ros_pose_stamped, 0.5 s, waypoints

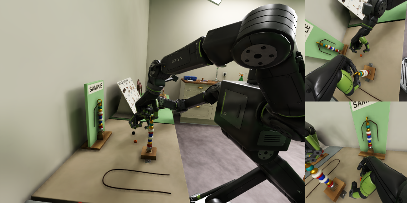R 509 -69 76, -8 77 -63, 99 10 0, 25, tips 16 19 107, 16 75 108, 6 44 74, -10 40 66, -22 39 60. L 464 33 171, -18 22 -96, -63 72 28, 0, tips 18 -37 107, 19 -53 108, 6 -43 74, -10 -40 66, -22 -39 59. Base. Camera 494 584 408, -5 -96 -26, -100 4 6
right_pose: {position: {x: 0.5089, y: -0.0690, z: 0.0760}, orientation: {x: -0.605, y: -0.672, z: -0.287, w: 0.316}}
right_gripper: {position: 0.0248}
right_thumb: {thumb_x: 0.0159, thumb_y: 0.0192, thumb_z: 0.1066}
right_index: {index_x: 0.0163, index_y: 0.0746, index_z: 0.1076}
right_middle: {middle_x: 0.0060, middle_y: 0.0435, middle_z: 0.0741}
right_ring: {ring_x: -0.0101, ring_y: 0.0405, ring_z: 0.0660}
right_little: {little_x: -0.0217, little_y: 0.0392, little_z: 0.0597}
left_pose: {position: {x: 0.4640, y: 0.0330, z: 0.1714}, orientation: {x: 0.350, y: -0.926, z: -0.134, w: 0.047}}
left_gripper: {position: 0.0000}
left_thumb: {thumb_x: 0.0179, thumb_y: -0.0370, thumb_z: 0.1074}
left_index: {index_x: 0.0191, index_y: -0.0531, index_z: 0.1081}
left_middle: {middle_x: 0.0062, middle_y: -0.0431, middle_z: 0.0740}
left_ring: {ring_x: -0.0101, ring_y: -0.0404, ring_z: 0.0659}
left_little: {little_x: -0.0218, little_y: -0.0386, little_z: 0.0594}
base: {forward: 0.0000, left: 0.0000, turn_left: 0.000}

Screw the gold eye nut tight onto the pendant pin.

right_pose: {position: {x: 0.5087, y: -0.0693, z: 0.0760}, orientation: {x: -0.605, y: -0.672, z: -0.287, w: 0.316}}
right_gripper: {position: 0.0250}
right_thumb: {thumb_x: 0.0158, thumb_y: 0.0193, thumb_z: 0.1066}
right_index: {index_x: 0.0164, index_y: 0.0754, index_z: 0.1077}
right_middle: {middle_x: 0.0062, middle_y: 0.0438, middle_z: 0.0738}
right_ring: {ring_x: -0.0101, ring_y: 0.0405, ring_z: 0.0661}
right_little: {little_x: -0.0215, little_y: 0.0393, little_z: 0.0597}
left_pose: {position: {x: 0.4677, y: 0.0289, z: 0.1700}, orientation: {x: -0.025, y: -0.990, z: -0.142, w: -0.003}}
left_gripper: {position: 0.0004}
left_thumb: {thumb_x: 0.0204, thumb_y: -0.0551, thumb_z: 0.0946}
left_index: {index_x: 0.0230, index_y: -0.0369, index_z: 0.0963}
left_middle: {middle_x: 0.0063, middle_y: -0.0433, middle_z: 0.0685}
left_ring: {ring_x: -0.0101, ring_y: -0.0404, ring_z: 0.0613}
left_little: {little_x: -0.0202, little_y: -0.0405, little_z: 0.0552}
base: {forward: 0.0000, left: 0.0001, turn_left: 0.000}
